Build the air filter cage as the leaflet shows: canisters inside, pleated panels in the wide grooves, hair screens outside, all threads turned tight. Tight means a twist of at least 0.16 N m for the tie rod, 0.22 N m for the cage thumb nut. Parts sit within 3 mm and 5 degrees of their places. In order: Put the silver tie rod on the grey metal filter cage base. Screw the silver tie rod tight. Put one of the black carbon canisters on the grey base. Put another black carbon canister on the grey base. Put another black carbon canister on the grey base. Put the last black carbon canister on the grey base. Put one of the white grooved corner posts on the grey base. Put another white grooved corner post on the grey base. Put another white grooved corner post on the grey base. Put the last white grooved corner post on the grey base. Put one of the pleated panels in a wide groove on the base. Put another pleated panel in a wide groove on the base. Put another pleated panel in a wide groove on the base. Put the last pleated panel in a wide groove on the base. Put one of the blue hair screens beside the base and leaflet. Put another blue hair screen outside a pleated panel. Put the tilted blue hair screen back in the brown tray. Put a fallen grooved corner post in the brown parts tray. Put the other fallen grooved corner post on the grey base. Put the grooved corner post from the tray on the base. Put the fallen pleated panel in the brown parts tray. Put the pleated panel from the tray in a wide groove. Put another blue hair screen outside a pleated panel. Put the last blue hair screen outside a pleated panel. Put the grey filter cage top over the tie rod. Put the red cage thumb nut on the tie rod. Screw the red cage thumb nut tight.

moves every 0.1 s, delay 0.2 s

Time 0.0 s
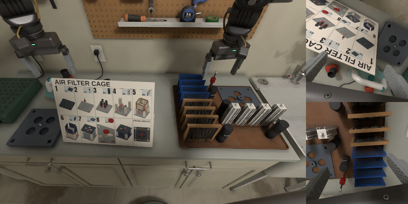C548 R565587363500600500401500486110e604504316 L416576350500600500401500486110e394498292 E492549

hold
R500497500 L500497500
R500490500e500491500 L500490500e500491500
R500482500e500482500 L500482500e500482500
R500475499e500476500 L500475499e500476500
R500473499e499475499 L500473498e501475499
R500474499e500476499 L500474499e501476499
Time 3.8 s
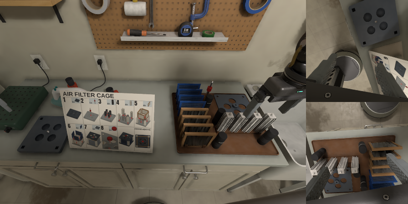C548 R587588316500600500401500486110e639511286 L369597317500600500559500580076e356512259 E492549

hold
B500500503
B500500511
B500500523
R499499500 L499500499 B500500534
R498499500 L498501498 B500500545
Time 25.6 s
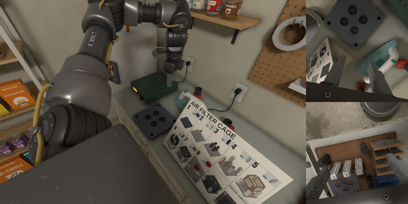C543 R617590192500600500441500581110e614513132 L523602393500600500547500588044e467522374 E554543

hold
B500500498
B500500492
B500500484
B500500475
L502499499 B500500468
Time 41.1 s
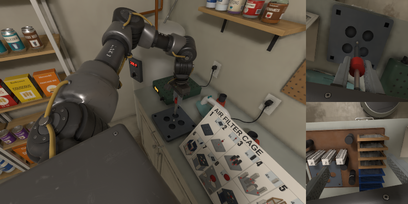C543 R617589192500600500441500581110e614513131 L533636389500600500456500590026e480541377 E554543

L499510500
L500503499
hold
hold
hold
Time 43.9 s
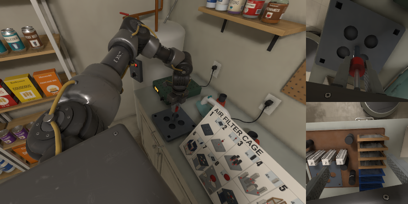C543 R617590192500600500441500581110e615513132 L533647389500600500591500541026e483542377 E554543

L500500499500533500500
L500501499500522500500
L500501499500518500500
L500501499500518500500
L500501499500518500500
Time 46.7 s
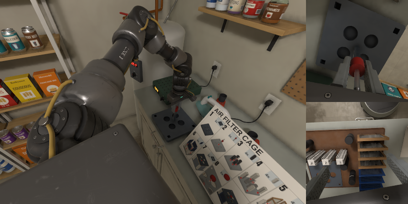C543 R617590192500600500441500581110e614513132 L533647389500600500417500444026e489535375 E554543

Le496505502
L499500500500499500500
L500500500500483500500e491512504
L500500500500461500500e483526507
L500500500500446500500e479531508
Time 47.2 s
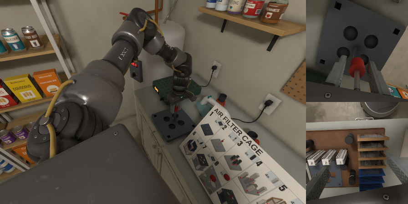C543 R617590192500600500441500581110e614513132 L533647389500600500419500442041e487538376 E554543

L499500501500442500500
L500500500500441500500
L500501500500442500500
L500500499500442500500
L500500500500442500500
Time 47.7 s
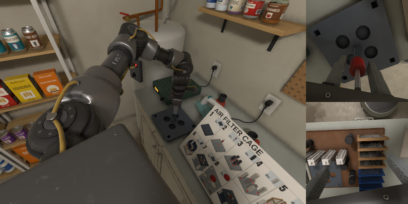C543 R617590192500600500441500581110e615513132 L533648389500600500500500400041e481549378 E554543

L500500500500442500500e499503499
L500500500500442500500
L500499500500441500500
L500500500500442500500
Re500501500 L500500500500441500500e499506500
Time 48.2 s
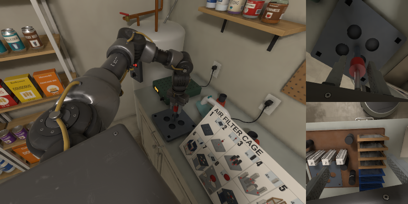C543 R617590192500600500441500581110e615513132 L533647389500600500586500449041e479552378 E554543

L500500500500441501500
L500500500500441500500
L500500499500441500500e500503501
L500500499500442500500e499499499
L500500500500442500500
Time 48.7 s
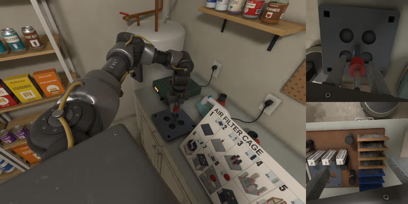C543 R617589192500600500441500581110e614513132 L533647389500600500587500549041e478555379 E554543

L500500500500441500500e500501500
L500500500500441500500e501499500
L500500500500441500500
L499500500500441500500e500499500
L499500500500442500500
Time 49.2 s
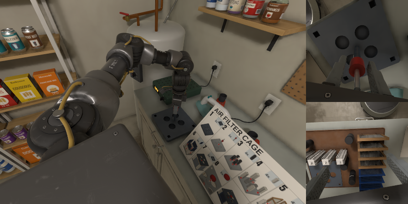C543 R617590192500600500441500581110e615513132 L533647389500600500503500600041e478556379 E554543

L500499500500443500500e500501500
L500500500500457500500
L500499500500480500500
hold
L500501500500500500474
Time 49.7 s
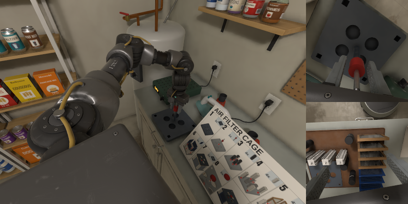C543 R617589192500600500441500581110e614513132 L533647389500600500424499566041e478556379 E554543

hold
hold
hold
hold
hold
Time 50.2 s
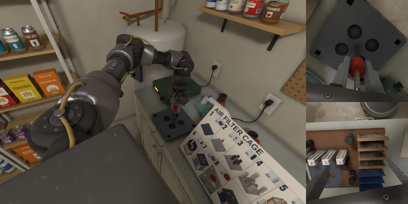C543 R617589192500600500441500581110e614513132 L533647389500600500424499565026e478556379 E554543

L500499500500523500500
L500500500500546500500
L500499500500558500500e502491500
L500499499500558500500
L500499499500558500500
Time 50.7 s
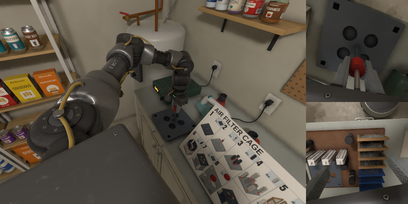C543 R617589192500600500441500581110e614513132 L533647389500600500465500594026e478555379 E554543

L500499500499558500500e503490500
L500499500500559500500
L500499499500559500500
L500499500500559500500
L500499500500559500500e504490499
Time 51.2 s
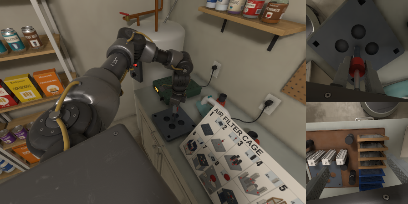C543 R617590192500600500441500581110e614513132 L533647389500600500563500578026e479551378 E554543

L500499499500558500500
L500499500500558500500
L500499500500558500500e500498500
L500499500500559500500
L500499500500559500500e498501501
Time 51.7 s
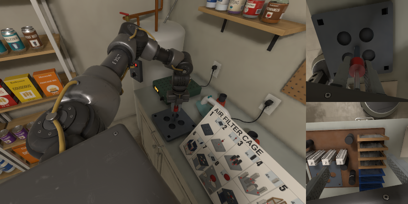C543 R617589192500600500441500581110e614513132 L533647389500600500599500486026e481547378 E554543

L500499500500559500500
L500499500500559500500e500502500
L500499500500559500500
L500499500500558500500e500500500
L500499500500559500500
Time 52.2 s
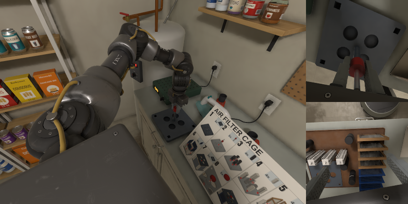C543 R617590192500600500441500581110e614513132 L533648389500600500538500407026e481548378 E554543

L500499500500559500500e500499500
L500499500500559500500e497501501
L500499500500558500500
L500499500500555500500
L500499500500536500500
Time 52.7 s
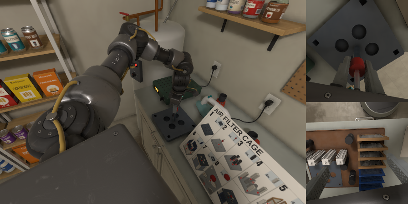C543 R617589192500600500441500581110e614513132 L533648389500600500440500420026e481547378 E554543

L500499500500515500500
hold
hold
hold
hold
L500498499
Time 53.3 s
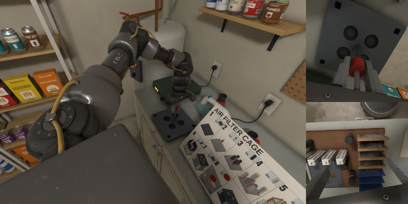C543 R617589192500600500441500581110e614513132 L533648389500600500417500444026e482546378 E554543

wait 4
L500498499500500500514
hold
hold
hold
L499500500
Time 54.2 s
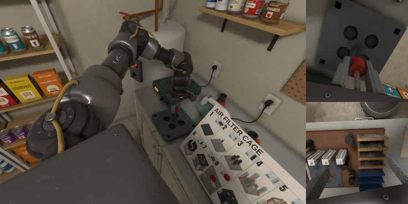C543 R617589192500600500441500581110e614513132 L533647389500600500417500444040e482546378 E554543

hold
L499501501500488500500
L500500500500466500500
L500500500500448500500
L499500499500442500500
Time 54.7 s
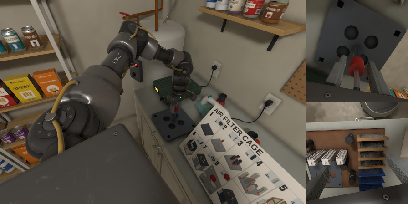C543 R617589192500600500441500581110e614513132 L533647389500600500431500428040e481547378 E554543

L500500500500442500500
L500500500500441500500e496506502
L500500500500441500500
L500500500500442500500
L500500500500442500500
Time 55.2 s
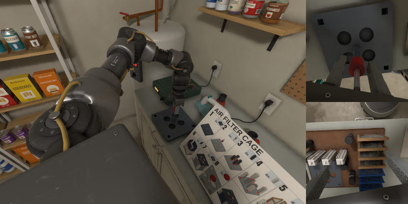C543 R617590192500600500441500581110e615513132 L533647389500600500527500404040e479551378 E554543

L500500500500442500500
L500500500500441500500e499505501
L499500500500441500500
L500499500500441500500e500500501
L500500499500442500500
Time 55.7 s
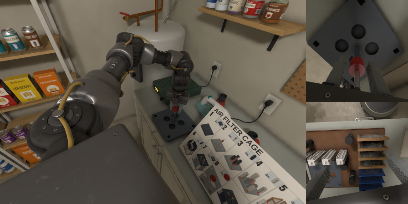C543 R617590192500600500441500581110e615513132 L533647389500600500596500474040e478555379 E554543

L500500499500441500500e501500501
L499500500500441500500e500496500
L500500500500441500500
L500500500500442500500
L500500500500442500500e500501500
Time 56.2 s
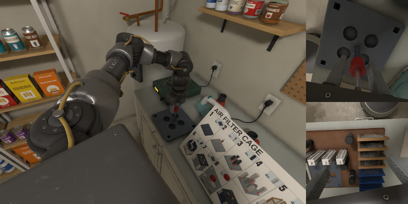C543 R617590192500600500441500581110e615513132 L533648389500600500571500570040e478555379 E554543

L500500500500441500500
L500499500500441500500e501498500
L499500500499441500500e500498500
L500499500500442500500
L500500500500442500500e501498500
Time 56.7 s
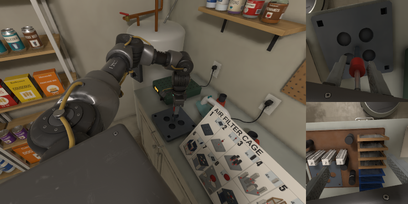C543 R617590192500600500441500581110e615513132 L533647389500600500476500597040e478555379 E554543

L500500500500454500500
L500500500500476500500
L500500499500493500500
hold
L500500500500500500475
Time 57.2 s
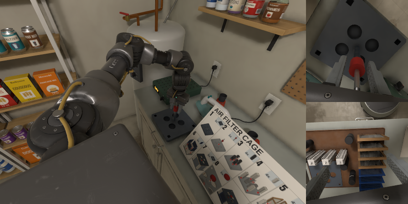C543 R617589192500600500441500581110e614513132 L533647389500600500424500565040e478555379 E554543

hold
hold
hold
hold
hold
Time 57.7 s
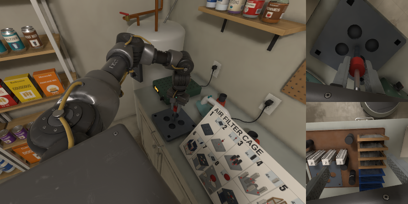C543 R617589192500600500441500581110e614513132 L533647389500600500424500564026e478555379 E554543

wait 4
L500501500
hold
hold
L500501500500523500500e502493500
L500501500500546500500
L500501500500558500500
L500501499500559500500
L500501499500559500500
L500501499500560500500e504491499
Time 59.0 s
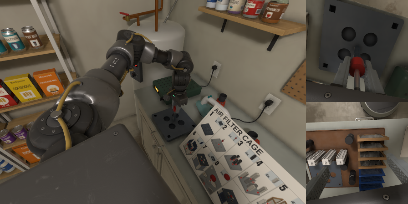C543 R617589192500600500441500581110e614513132 L533647389500600500474500597026e479552379 E554543

L500501499500559500500
L500501499500559500500
L500501499500558501500e505491499
L500501499500557501500
L500501499500544500500e500500500
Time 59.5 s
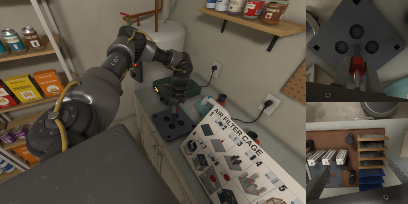C543 R617590192500600500441500581110e615513132 L533648389500600500570500571026e481548378 E554543

L500501499500530500500
L500501499500522500500
L500501499500520500500
L500501499500519500500
L500501499500522500500
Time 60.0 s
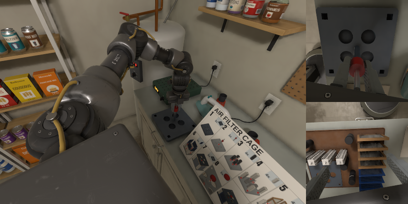C543 R617589192500600500441500581110e615513132 L533647389500600500599500515026e481547378 E554543

L500501499500535500500e500503500
L500501499500549500500
L500501499500557500500e498503501
L500501499500559500500
L499501499500559500500e500501500
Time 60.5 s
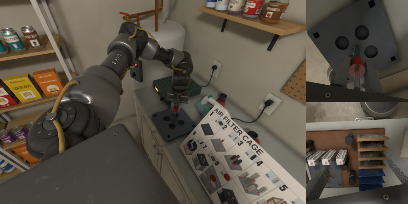C543 R617589192500600500441500581110e615513132 L533647389500600500590500456026e481547378 E554543

L499500499500559500500
L499500499500558500500e499502500
L499500499500559500500
L499500499500559500500e500500500
L500500499500559500500e500503500
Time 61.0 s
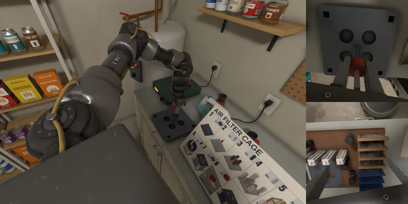C543 R617590192500600500441500581110e614513132 L533648389500600500507500400026e481547378 E554543

L500500499500558500500
L499500500500555500500
L499500500500536500500
hold
L500500500500502500500
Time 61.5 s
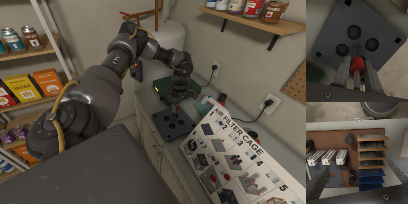C543 R617589192500600500441500581110e614513132 L533647389500600500421500439026e481546378 E554543

hold
hold
L500500500500500500515
hold
hold
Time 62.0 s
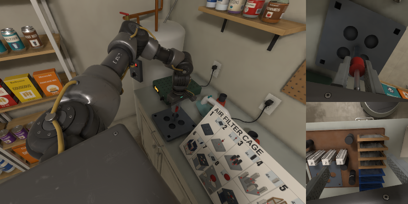C543 R617589192500600500441500581110e614513132 L533647389500600500417500444026e482546378 E554543

hold
hold
L500500500
L500500500500488500500
L500500500500466500500
L500500500500448500500
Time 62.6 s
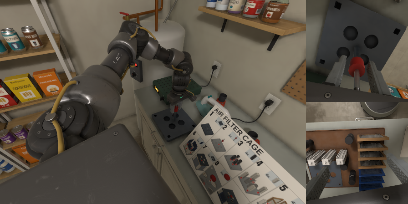C543 R617589192500600500441500581110e614513132 L533647389500600500421500439041e482546378 E554543

L499501499500442500500
L499500500500441500500e496507501
L499500500500442500500
L500500500500441500500
L500501499500441500500
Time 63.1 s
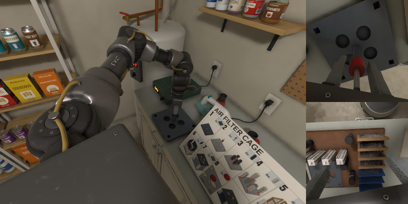C543 R617589192500600500441500581110e614513132 L533647389500600500506500400041e480550378 E554543

L500500500500441500500
L500500500500441500500e499505501
L500500500500441500500
L500500500500441500500
L500500500500441500500e499502500
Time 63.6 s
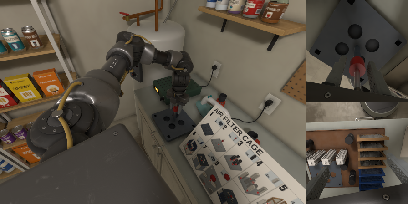C543 R617590192500600500441500581110e615513132 L533648389500600500589500454041e478555379 E554543

L500500500500442500500
L501499500500441500500e500502500
L499500499500441500500e501498501
L500499500500441500500
L500499500500442500500e500501500
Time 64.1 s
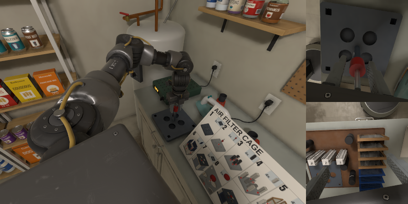C543 R617589192500600500441500581110e614513132 L533648389500600500584500554041e478556379 E554543

L499501500500442500500e500499500
L500500500500442500500
L501500500500441500500e502500500
L500500500500441500500e502497500
L500499500500441500500
